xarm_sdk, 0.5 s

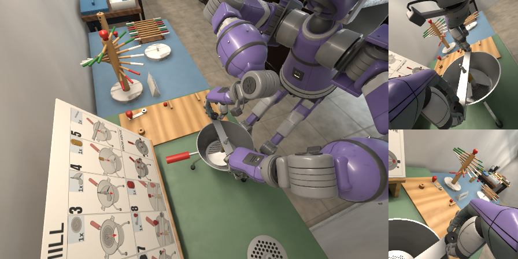R 518 -42 958, 0 0 -100, 13 -99 0, 20, tips 12 29 124, 24 62 125, 6 65 125, -10 43 56. L 601 157 959, 0 0 -100, -17 99 0, 20, tips 17 -29 124, 24 -65 126, 6 -63 125, -10 -43 56. Base. Camera 823 220 1448, -35 -44 -83, -78 63 0
right.set_servo_cartesian([518.4, -41.6, 958.4, 179.9, -0.1, 7.6])
right.set_gripper_position(173)
right.move_thumb(11.9, 29.0, 124.3)
right.move_index(23.8, 61.8, 125.0)
right.move_middle(6.1, 65.2, 125.4)
right.move_ring(-9.9, 43.0, 55.7)
left.set_servo_cartesian([601.1, 157.1, 958.8, -179.9, -0.2, -170.1])
left.set_gripper_position(177)
left.move_thumb(17.1, -28.8, 124.1)
left.move_index(23.5, -64.6, 125.9)
left.move_middle(6.2, -62.9, 124.6)
left.move_ring(-10.0, -42.6, 55.8)
base.move(0.0, 0.0, 0.0)

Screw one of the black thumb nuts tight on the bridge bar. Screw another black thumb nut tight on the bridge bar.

right.set_servo_cartesian([518.4, -41.4, 958.4, 180.0, -0.3, 10.4])
right.set_gripper_position(214)
right.move_thumb(11.6, 26.4, 124.4)
right.move_index(23.8, 64.8, 125.4)
right.move_middle(6.2, 68.0, 125.7)
right.move_ring(-9.9, 43.1, 55.6)
left.set_servo_cartesian([600.5, 156.7, 959.7, -179.8, -0.2, -167.8])
left.set_gripper_position(216)
left.move_thumb(17.1, -27.1, 124.4)
left.move_index(23.7, -66.2, 126.0)
left.move_middle(6.1, -65.7, 124.9)
left.move_ring(-10.0, -42.6, 55.7)
